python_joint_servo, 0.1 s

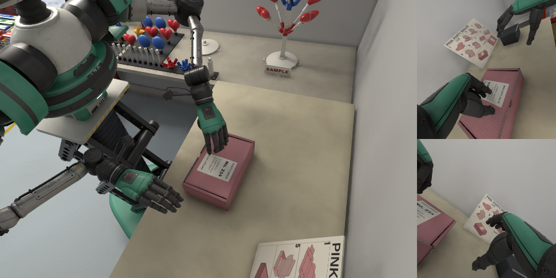R joints 11 72 -63 142 -44 -76 98, 373 -208 147, 61 -9 -79, 79 -7 61, 94, tips 15 -8 124, 21 100 125, 4 102 126, -13 103 122, -27 99 105. L joints 64 50 -86 118 48 -40 28, 416 15 120, 4 -15 -99, -63 76 -15, 31, tips 13 -23 127, 24 -69 129, 3 -70 130, -14 -70 126, -32 -70 112. Torso joints 309. Base. Camera 642 -407 773, -29 54 -79, 93 34 -11
right.servo_j([0.196, 1.250, -1.106, 2.484, -0.763, -1.319, 1.714])
right.gripper.move(0.094)
right.move_thumb(0.015, -0.008, 0.124)
right.move_index(0.021, 0.100, 0.125)
right.move_middle(0.004, 0.102, 0.126)
right.move_ring(-0.013, 0.103, 0.122)
right.move_little(-0.027, 0.099, 0.105)
left.servo_j([1.120, 0.875, -1.495, 2.064, 0.843, -0.690, 0.493])
left.gripper.move(0.031)
left.move_thumb(0.013, -0.023, 0.127)
left.move_index(0.024, -0.069, 0.129)
left.move_middle(0.003, -0.070, 0.130)
left.move_ring(-0.014, -0.070, 0.126)
left.move_little(-0.032, -0.070, 0.112)
torso.move(0.309)
base.move(0.000, 0.000, 0.000)

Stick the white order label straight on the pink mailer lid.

right.servo_j([0.206, 1.333, -1.069, 2.480, -0.717, -1.265, 1.771])
right.gripper.move(0.096)
right.move_thumb(0.016, -0.012, 0.123)
right.move_index(0.021, 0.105, 0.124)
right.move_middle(0.004, 0.106, 0.126)
right.move_ring(-0.013, 0.107, 0.122)
right.move_little(-0.028, 0.104, 0.102)
left.servo_j([1.151, 0.979, -1.470, 2.115, 0.933, -0.694, 0.462])
left.gripper.move(0.096)
left.move_thumb(0.014, 0.013, 0.123)
left.move_index(0.024, -0.102, 0.126)
left.move_middle(0.004, -0.104, 0.126)
left.move_ring(-0.013, -0.101, 0.124)
left.move_little(-0.029, -0.103, 0.104)
